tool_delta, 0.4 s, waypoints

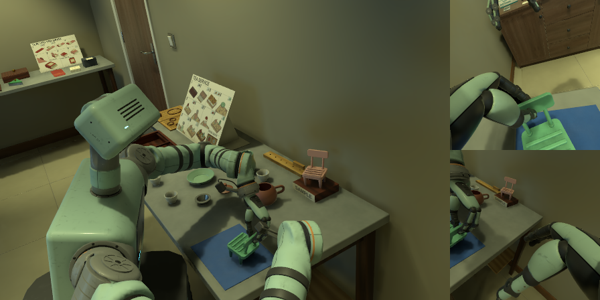R 71 631 699, -33 88 34, 71 -1 70, 81, tips 13 -9 104, 18 87 105, 3 87 105. L -20 706 861, -32 92 -24, -79 -11 60, 1, tips 13 -33 104, 18 -46 106, 5 -47 106. Base. Camera 802, -6 45 89, 99 14 0

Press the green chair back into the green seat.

R500500500t500500500i500500500 L501499498500500500499t503475488i498520490m500510495 B500500500
